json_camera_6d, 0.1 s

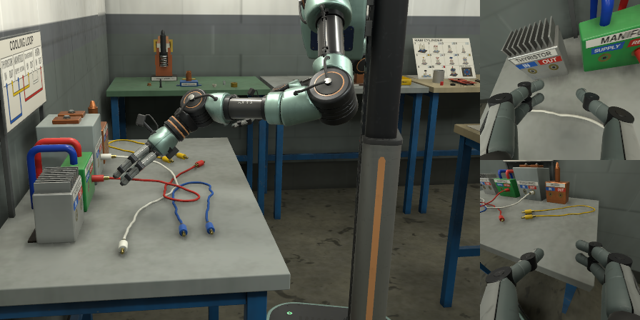R -32 -135 2000, -83 46 -33, -49 -30 82, 49, tips 0 -34 145, 12 32 147, -12 32 147. L -266 38 1268, -72 68 -11, -10 6 99, 49, tips 0 34 145, 12 -32 147, -12 -33 146. Base. Camera 487, 1 -96 -27
{"right": {"position": [-0.032, -0.135, 2.000], "rotation": [-0.281, -0.836, -0.472, -0.490, -0.298, 0.819], "gripper": 0.049, "thumb": [0.000, -0.034, 0.145], "index": [0.012, 0.032, 0.147], "middle": [-0.012, 0.032, 0.147]}, "left": {"position": [-0.266, 0.038, 1.268], "rotation": [-0.684, -0.729, -0.024, -0.099, 0.060, 0.993], "gripper": 0.049, "thumb": [0.000, 0.034, 0.145], "index": [0.012, -0.032, 0.147], "middle": [-0.012, -0.033, 0.146]}, "base": [0.000, 0.000, 0.000]}

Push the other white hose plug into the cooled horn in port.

{"right": {"position": [-0.032, -0.135, 2.000], "rotation": [-0.280, -0.836, -0.471, -0.490, -0.297, 0.819], "gripper": 0.049, "thumb": [0.000, -0.034, 0.146], "index": [0.012, 0.032, 0.147], "middle": [-0.012, 0.032, 0.147]}, "left": {"position": [-0.259, 0.051, 1.232], "rotation": [-0.694, -0.668, -0.270, -0.439, 0.095, 0.893], "gripper": 0.049, "thumb": [0.000, 0.033, 0.145], "index": [0.012, -0.033, 0.147], "middle": [-0.012, -0.033, 0.146]}, "base": [0.000, 0.000, 0.000]}
